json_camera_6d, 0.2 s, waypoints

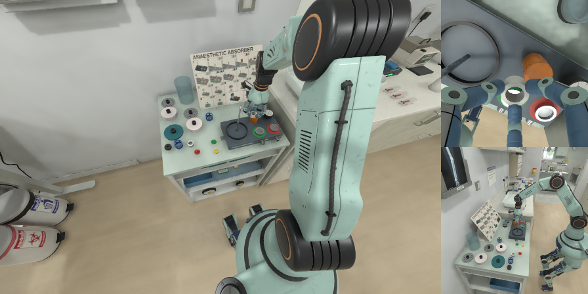R 169 -173 745, -1 52 85, 97 -20 13, 27, tips 0 -22 146, 19 12 146, -18 11 146. Base. Head -20 59. Camera 681, 0 -52 -86
{"arm": {"position": [0.169, -0.173, 0.745], "rotation": [-0.236, -0.830, 0.506, 0.972, -0.197, 0.129], "gripper": 0.027, "thumb": [0.000, -0.022, 0.146], "index": [0.019, 0.012, 0.146], "middle": [-0.018, 0.011, 0.146]}, "base": [0.000, 0.000, 0.000], "head": [-0.352, 1.027]}

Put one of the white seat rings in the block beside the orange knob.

{"arm": {"position": [0.199, -0.131, 0.741], "rotation": [-0.224, -0.828, 0.513, 0.975, -0.192, 0.115], "gripper": 0.013, "thumb": [0.000, -0.010, 0.141], "index": [0.004, 0.002, 0.139], "middle": [-0.002, 0.001, 0.138]}, "base": [0.000, 0.000, 0.000], "head": [-0.352, 1.027]}
